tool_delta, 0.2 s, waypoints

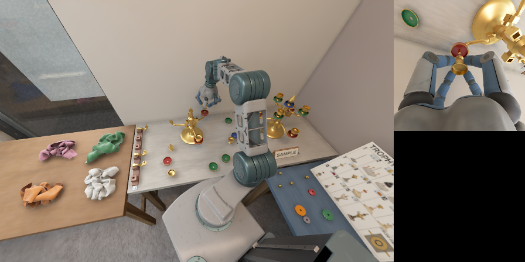R 54 573 693, -11 98 18, -96 -15 24, 33, tips 0 -26 157, 26 0 157, 0 27 157, -26 0 157. Base. Head -33 51. Camera 1550, 0 77 63, 100 0 0

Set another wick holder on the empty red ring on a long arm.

R501498509499502499485t500512495i483500492m500482492r517500493 B500500500 E500500
